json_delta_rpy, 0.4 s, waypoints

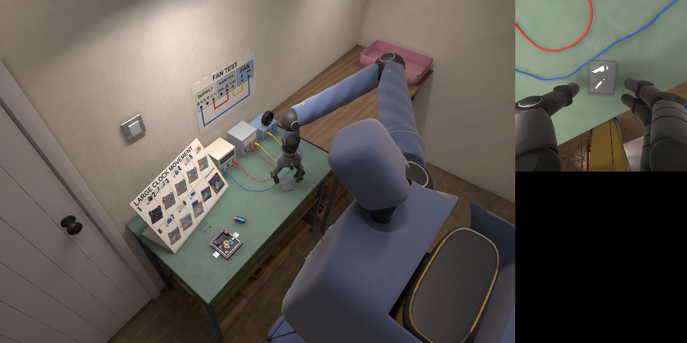R 552 -366 62, 0 0 -100, -57 -82 0, 75, tips 0 -50 177, 15 48 178, -15 48 178. Base. Camera 2 434 1233, 44 -48 -76, -74 -68 -1

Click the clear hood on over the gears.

{"arm": {"position": {"x": -0.1, "y": -2.8, "z": -14.0}, "rotation": {"roll": 0.0, "pitch": -0.2, "yaw": 0.0}, "thumb": {"thumb_x": 0.0, "thumb_y": 0.7, "thumb_z": -0.1}, "index": {"index_x": 0.0, "index_y": 0.4, "index_z": 0.0}, "middle": {"middle_x": 0.0, "middle_y": 0.4, "middle_z": 0.0}}, "base": {"forward": -0.1, "left": 0.7, "turn_left": 0.0}}
